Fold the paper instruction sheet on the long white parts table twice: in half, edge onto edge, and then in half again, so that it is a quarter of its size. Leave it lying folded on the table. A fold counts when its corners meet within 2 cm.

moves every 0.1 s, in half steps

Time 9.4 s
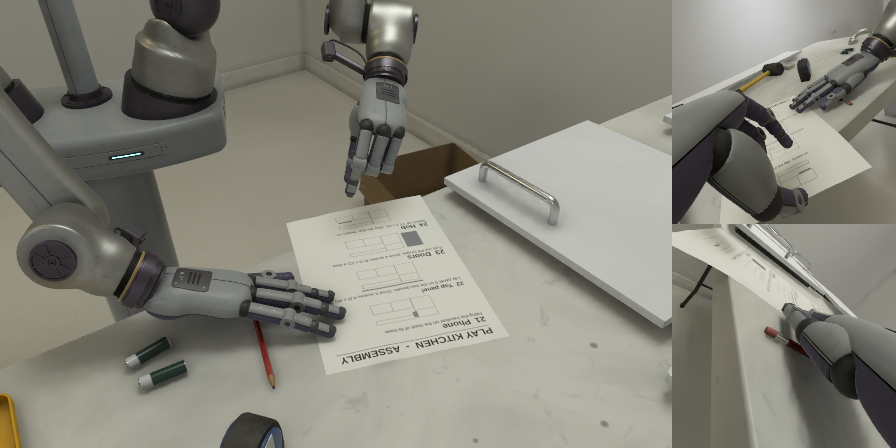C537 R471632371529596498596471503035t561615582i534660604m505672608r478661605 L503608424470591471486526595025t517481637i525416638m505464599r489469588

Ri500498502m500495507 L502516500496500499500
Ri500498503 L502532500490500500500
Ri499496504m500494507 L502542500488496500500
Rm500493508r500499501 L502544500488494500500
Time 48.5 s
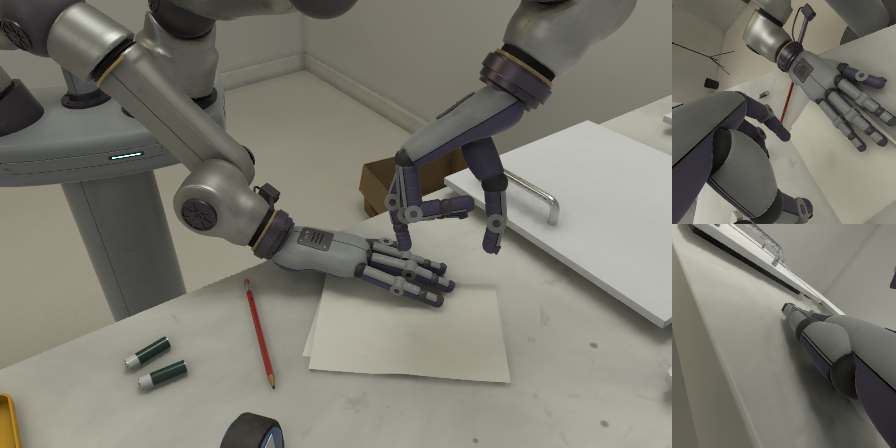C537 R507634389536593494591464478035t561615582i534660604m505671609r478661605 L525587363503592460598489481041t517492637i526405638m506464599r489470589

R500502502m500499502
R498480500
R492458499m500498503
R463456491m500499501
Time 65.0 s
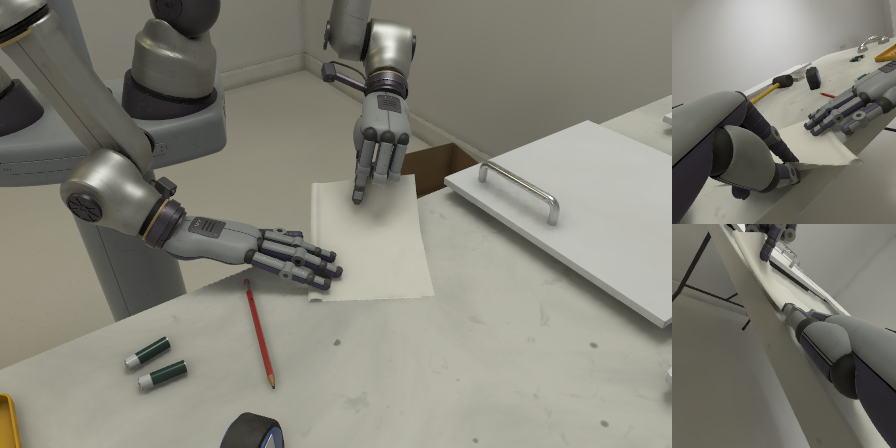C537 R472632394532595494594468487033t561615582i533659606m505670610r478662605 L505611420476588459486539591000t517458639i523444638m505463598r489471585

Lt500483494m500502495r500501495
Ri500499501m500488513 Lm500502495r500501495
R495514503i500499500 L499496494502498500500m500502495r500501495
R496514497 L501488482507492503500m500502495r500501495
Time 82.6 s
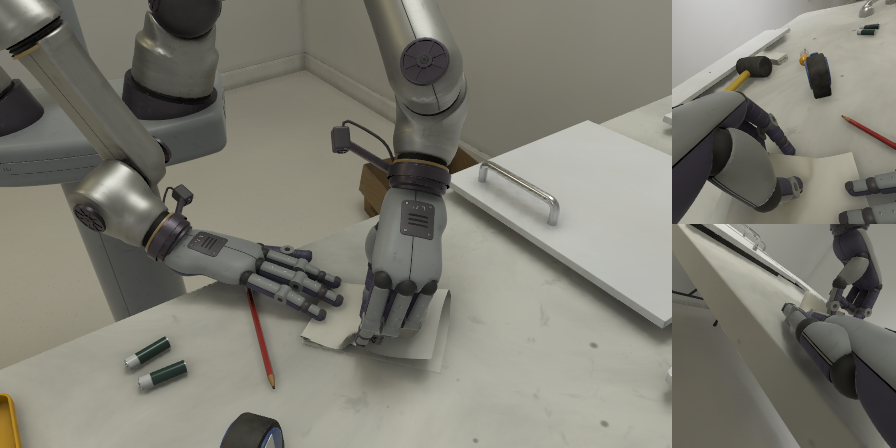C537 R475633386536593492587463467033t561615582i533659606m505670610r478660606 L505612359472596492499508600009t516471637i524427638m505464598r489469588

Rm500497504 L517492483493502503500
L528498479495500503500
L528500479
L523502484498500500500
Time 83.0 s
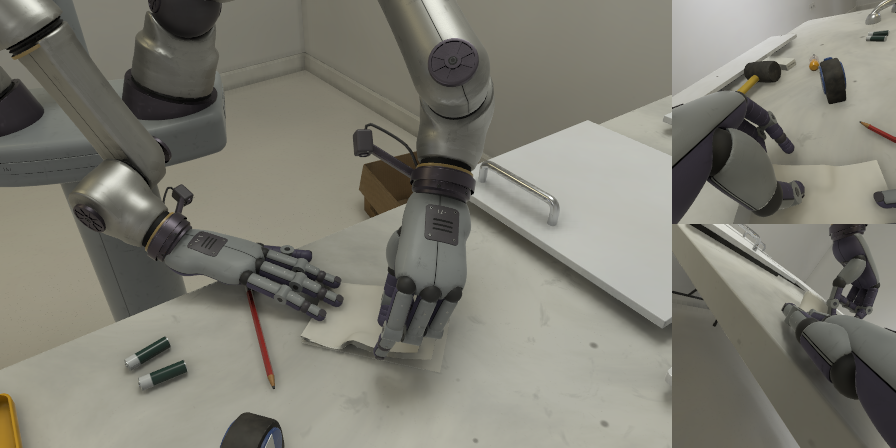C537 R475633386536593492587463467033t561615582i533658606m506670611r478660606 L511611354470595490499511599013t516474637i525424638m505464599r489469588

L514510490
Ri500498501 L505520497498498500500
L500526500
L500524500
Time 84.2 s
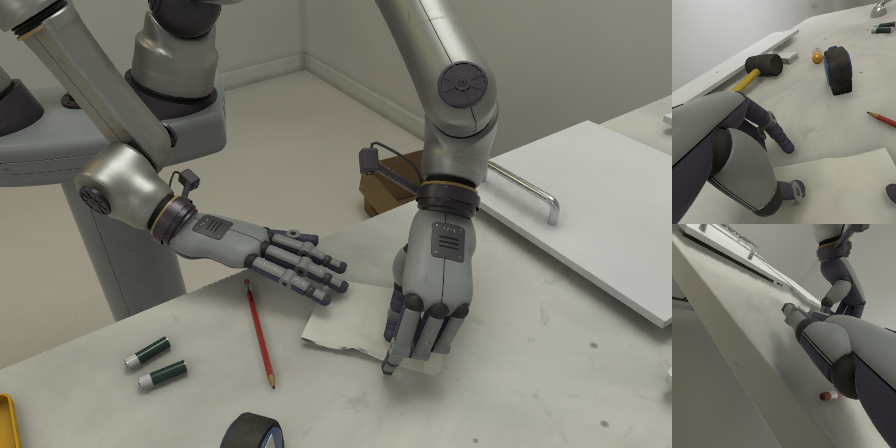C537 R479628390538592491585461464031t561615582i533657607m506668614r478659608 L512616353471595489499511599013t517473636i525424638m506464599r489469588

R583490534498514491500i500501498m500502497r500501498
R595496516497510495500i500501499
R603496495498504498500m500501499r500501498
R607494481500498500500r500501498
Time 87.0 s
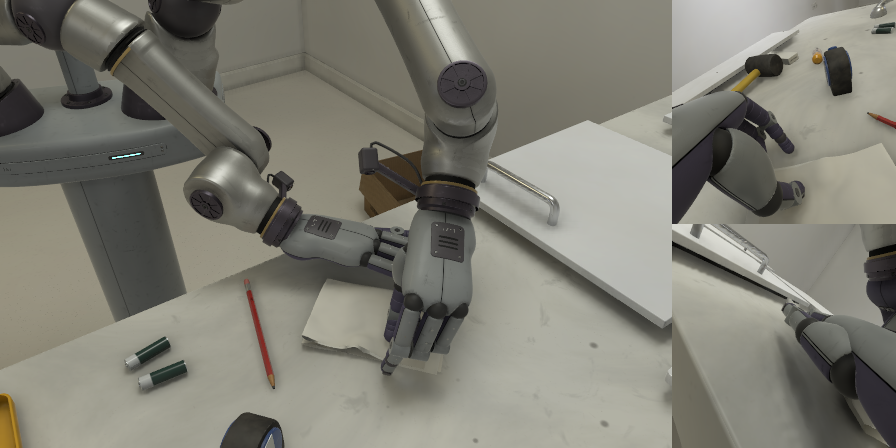C537 R511631390540591493586460469034t561615582i533659606m505671610r478659607 L512616353471595489498511599013t516474637i525424638m506464599r489469588

R500532502
R500522500
R500516500
R500508500
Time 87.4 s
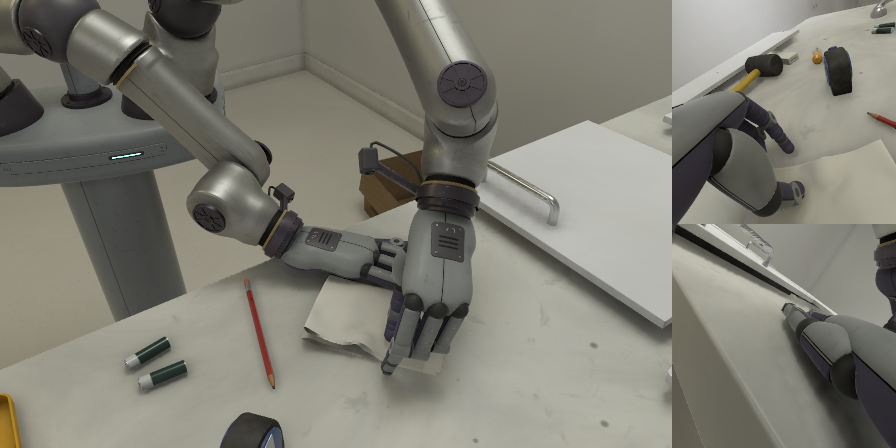C537 R511635390541591493586459469034t561615582i533659606m506671610r477663603 L512616353471595489498511599014t516474637i525424638m505464599r489469588

R500488500r500497504 Lt498502501
R496474501r500496505
R479472506
R461480511r500499500
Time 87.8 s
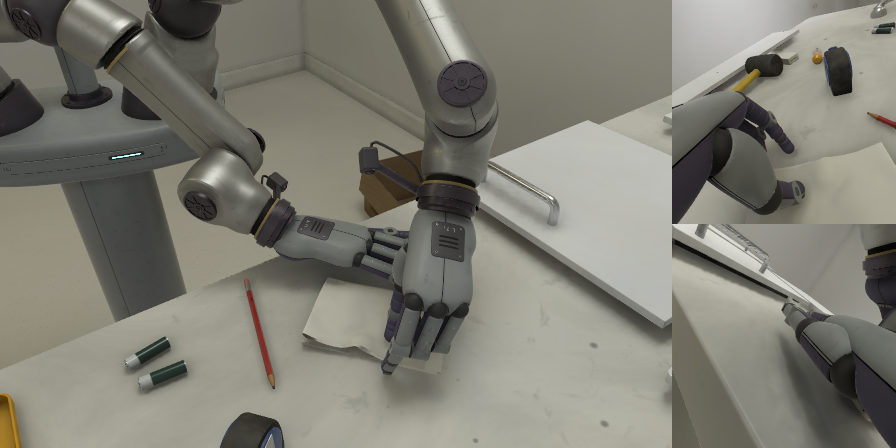C537 R508630391540591493586459469034t561615582i533659606m506671610r478659608 L512616353471595489498511599013t516474637i525424638m505464599r489469588

R453488512r500501499
R455496512
R474512507
R493528503
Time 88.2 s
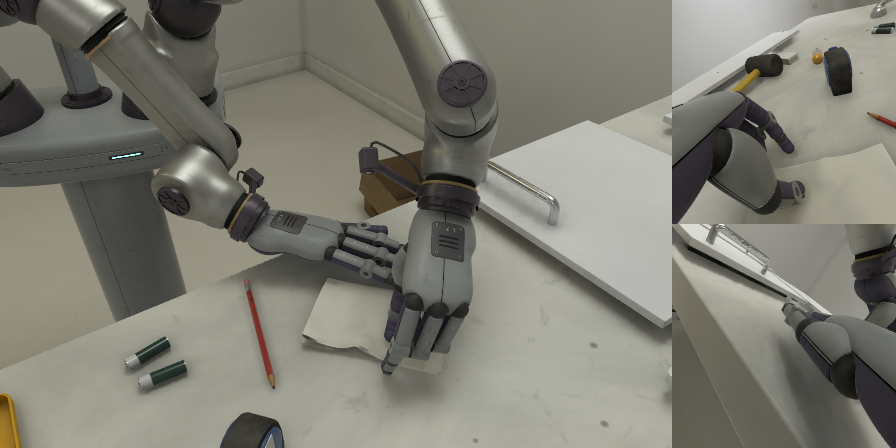C537 R501631393540591493586460469034t561615582i533659606m505671610r478660606 L512616353471595489498511599013t516474637i525424638m505464599r489469588

R500532500 Lt498503500
R500526500
R500516500
R500504500
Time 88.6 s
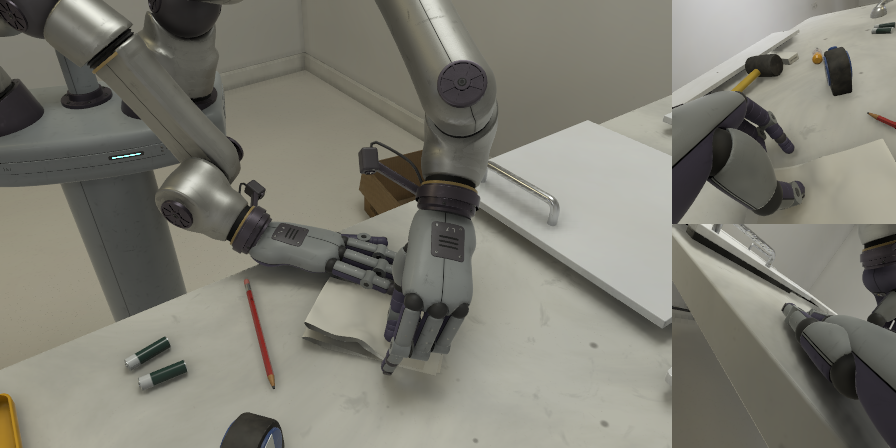C537 R501635393541591493586459469034t561615582i533659606m505671610r477663603 L512616353471595489498511599014t516474637i525424638m506464599r489469588

R500488500r500497504
R494474497r500496504
R471474495500502502500r500497503
R445480492497504504500r500499500
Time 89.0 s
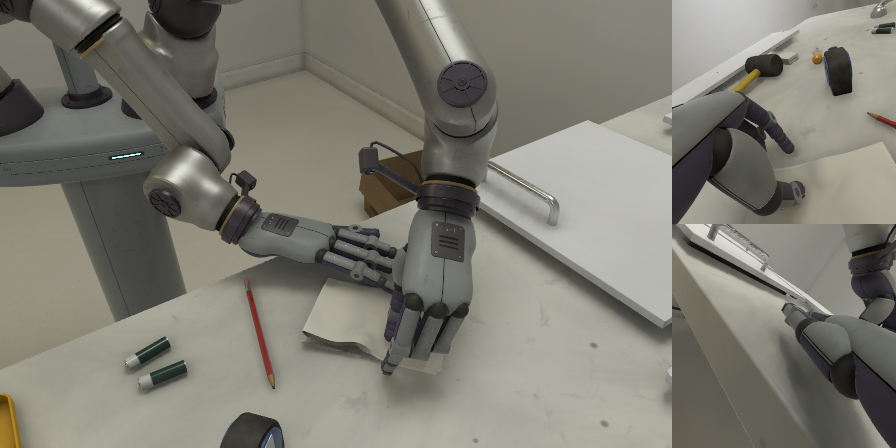C537 R496630392540591492586460468034t561615582i533659606m505671610r478659607 L512616353471595489498511599014t516474637i525424638m505464599r489469588

R434488492497504504500r500501499
R438494493497504504500
R462512495
R488528498
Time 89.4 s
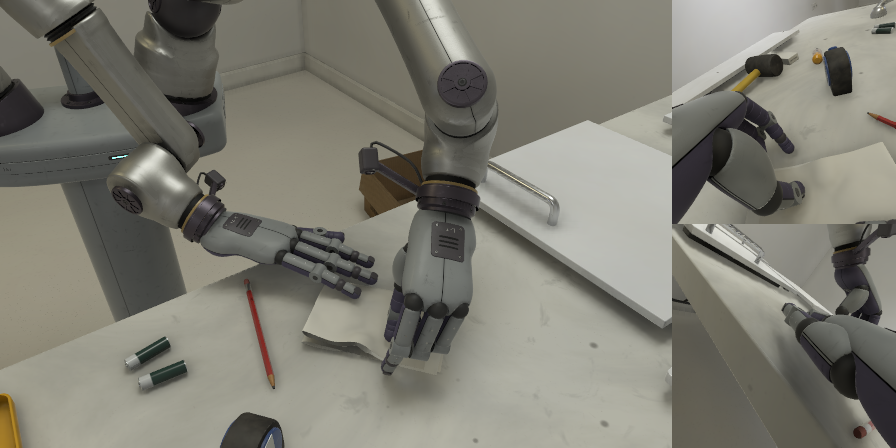C537 R485631391538592489586461467034t561615582i533659606m505671610r478660606 L512616353471595489498511599014t516474637i525424638m506464599r489469588

R500532500
R500526500
hold
R500508500
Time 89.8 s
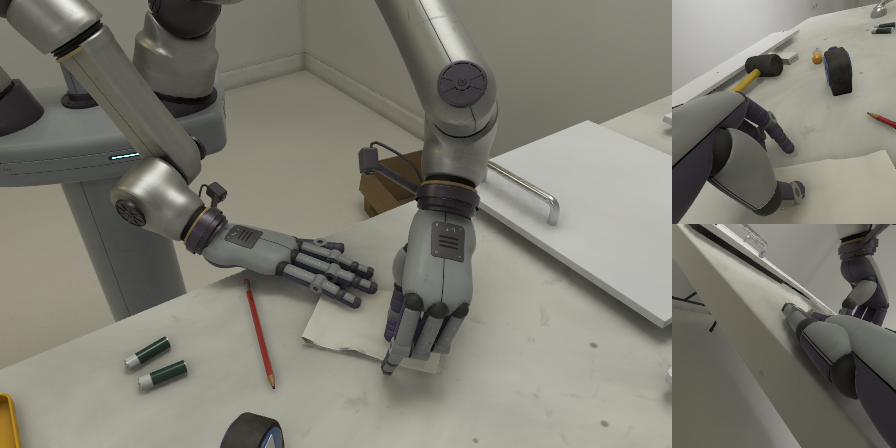C537 R486635391539591489586460468035t561615582i533659606m506672608r478661605 L512616353471595489498511599014t516474637i525424638m505464599r489469588

Rm500498502
hold
Rm500496504
Rm500495505r500498502
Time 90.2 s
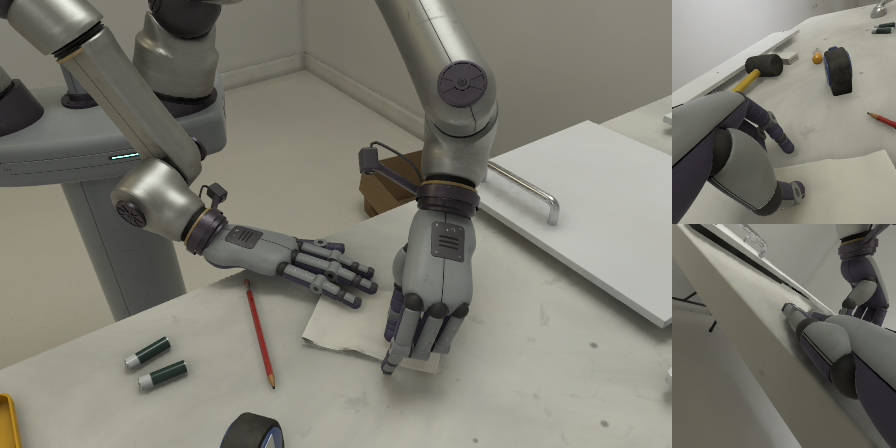C537 R486635391539591489585459468034t561615582i533659606m506672608r478661605 L512616353471595489498511599014t516474637i525424638m505464599r489469588

R498502500m500495505r500498503
R498490500502500502500m500495506 Lt499502500
R496478499
R483474495499502504500m500496505
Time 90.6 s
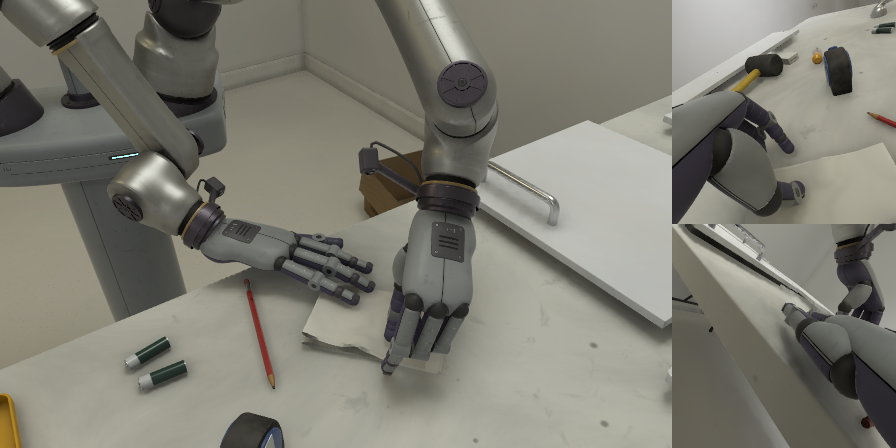C537 R485632391538592489586460467032t561615582i533659606m505667613r478660607 L512616353471595489498511599013t517474637i525424638m505464599r489469588

R463476491499506506500m500498502r500501499
R455482490501508508500m500502498
R457490490501506508500m500503497
R475508493501504506500m500503497r500501498
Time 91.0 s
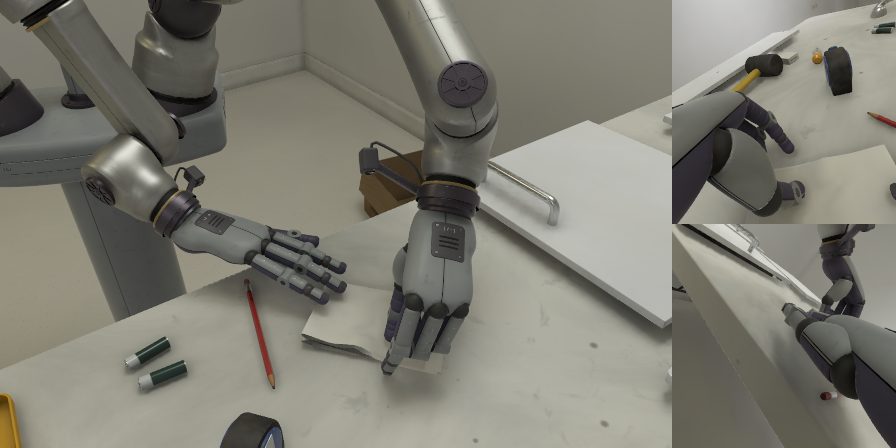C537 R475629388533593487586464463033t561615582i533659606m506669612r478661606 L512616353471595489499511599013t517474637i525424638m505464599r489469588

R492526499m500502498
R500530500
R500526500 L498504500t498503500
R500514500 L498496500498502500500
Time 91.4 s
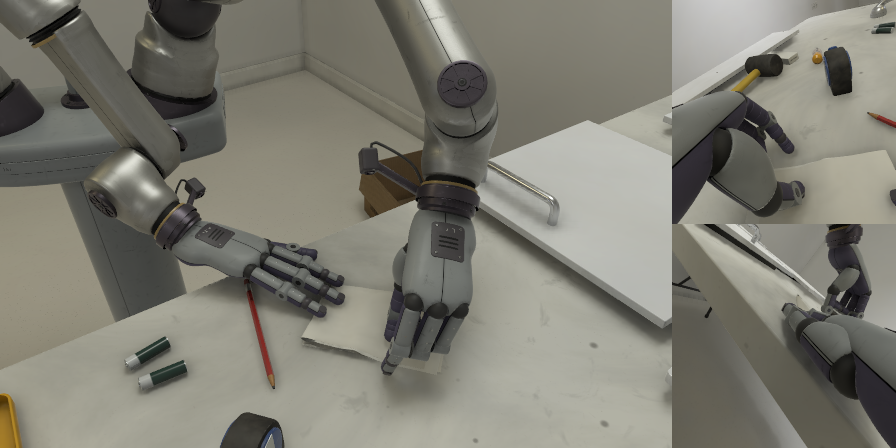C537 R475634388533593486586464463035t561615582i534660604m506672609r478662604 L512616353471595489499512599014t516474636i525424638m505464599r489469588

L498484500i500499500
Rm500498503 L500468500496500497500t500501500
R500504502 L502460500494500497500t501502500i500497500
R500490500500500502500i500498502m500497504r500499501 L508458501494500497500t501501500
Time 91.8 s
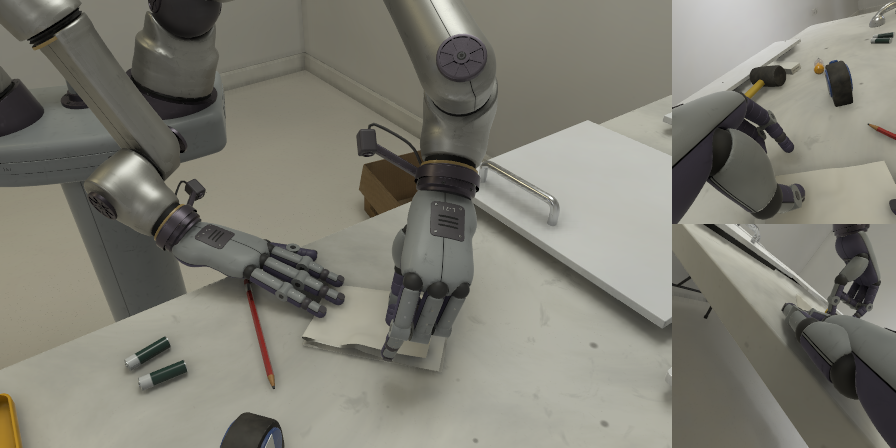C537 R475634388534593486586464463035t561615582i534660604m505671609r478662604 L512609353472595486499515599018t516477637i525422638m506464599r489469588

R498472500498500500500 L514460503496498497500t501502500i500496500
R494462501m500498502r500499501 L523460506497496495500t500502500
R487460502m500500499 L533458508495496495500t500503500i500497500
R462462505501504504500i500501499 L539460507493494495500t500504500i500497500
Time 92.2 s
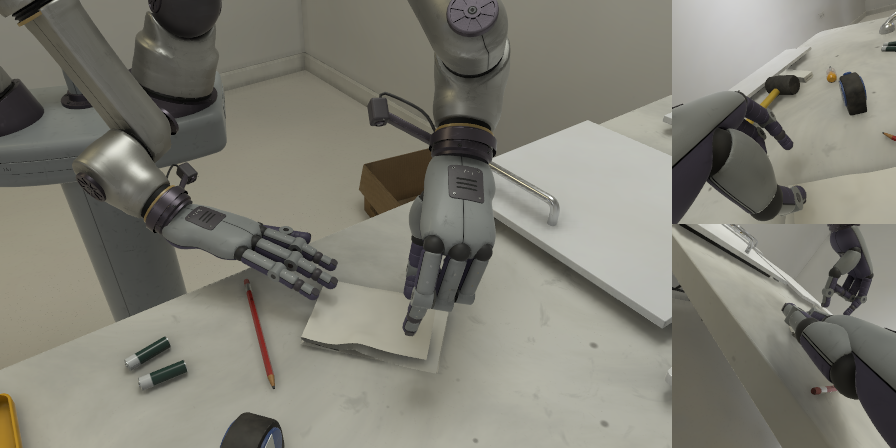C537 R473626388534593485585463463032t561615582i533658606m506669612r478661606 L518600354476595482497518598022t516479637i525418638m505464599r489469588

R435462510505508507500 L541460508493492495500
R418464513504510509500 L539466507495492495500t500504500i500496500
R414468513504510509500m500501500 L535472507495494495500
R429476511505508507500 L528480505497496495500t501505500i501495500
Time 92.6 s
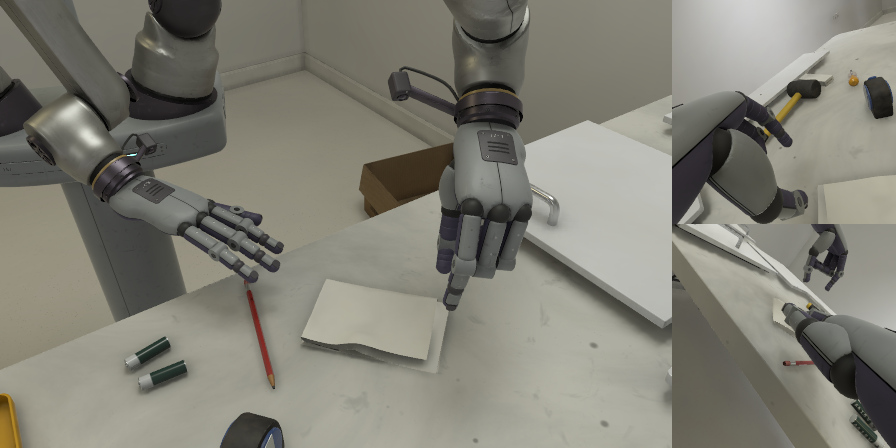C537 R455618391528595486584469456034t561615582i534659605m505670611r478661606 L526593356481595476493523597028t516484637i526414638m506464599r489469588

R448484509505506507500 L520486504496498497500
R473492505 L510492502498498498500i500498500
Rm500501499
Rm500499500
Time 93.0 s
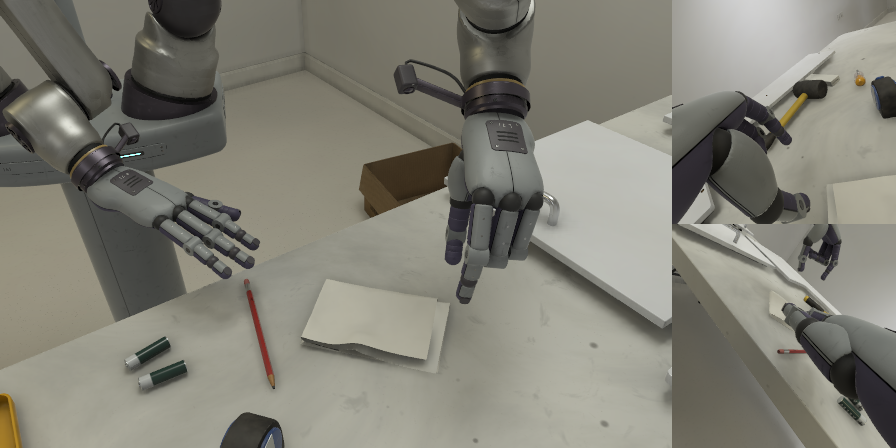C537 R450617392525596487584472454034t561615582i534659605m505671610r478661606 L528592356482595475492524597033t517487637i526411638m506464599r489469588

hold
R498498500 L500498500t500502500i500498500
R488486498500502502500 L507490507t500505500i501495500
R476474498501502504500m500501500 L514478515498496498500t500502500i500498500
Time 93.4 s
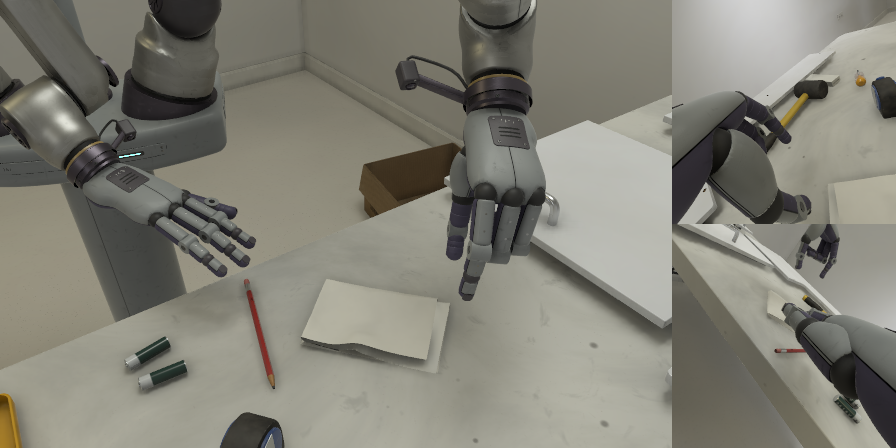C537 R448615392524596487584473453033t561615582i534659605m506669611r478661606 L529590357483595475492524597037t517490637i526408638m505464599r489469588

R468462496503502507500 L520466524496494497500t500506500i501494500
R462454495502502509500 L523462529496494497500t500502500i500498500
R458450496502502509500 L527460531497494495500t500507500i501493500
R458452494503502507500m500501499 L527458529497494495500t499502500i500499500
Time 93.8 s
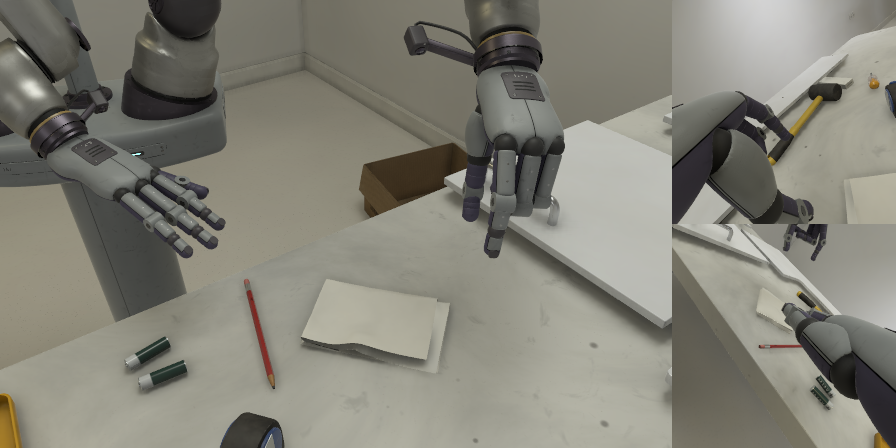C537 R440605391518598488585478451034t561615582i534659605m506670611r478661606 L535581363487595472488527596045t517495637i527403638m505464599r489469588

R462456495505502505500 L525460529499494496500t500506500i501494500
R466462498506502503500 L522466524498494498500t500502500i500498500
R474470497 L517474517498496498500t500507500i501493500
R484480497502502502500 L510484512498498498500t500511500i501490500
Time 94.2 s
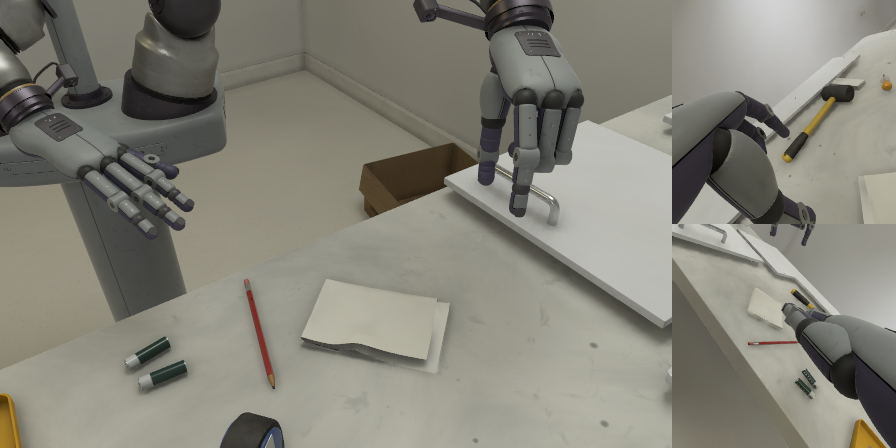C537 R433597390516598490584481450034t561615582i534659605m506671610r478661606 L539575368490595470485528595054t516501637i527397638m506464599r489469588

R492492499 L505492507t500514499i501487500
R498498500502500500500 L502498502t500509499i501491499
hold
hold
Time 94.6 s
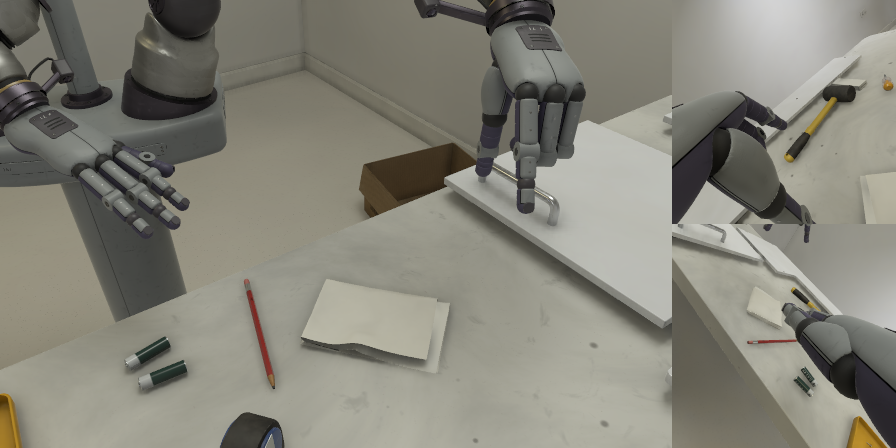C537 R432597390516598491584482449034t561615582i534659605m505671610r478661606 L540574368490595470485529595071t516512636i528386637m506464599r489469588

hold
hold
hold
hold
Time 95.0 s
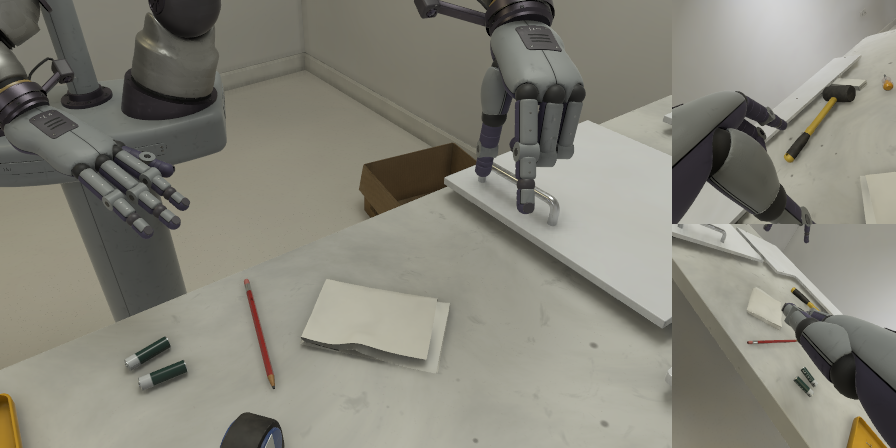C537 R432597390516598491584482449034t561615582i534659605m506671610r478661606 L540574368490595470485529595071t516512636i528386637m505464599r489469588

hold
hold
hold
hold
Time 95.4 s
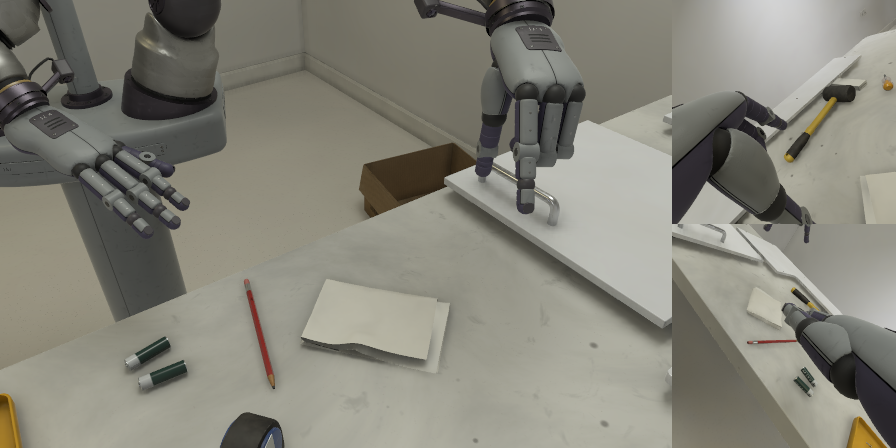C537 R432597390516598491584482449034t561615582i534659605m505671610r478661606 L540574368490595470485529595071t516512636i528386637m505464599r489469588

done
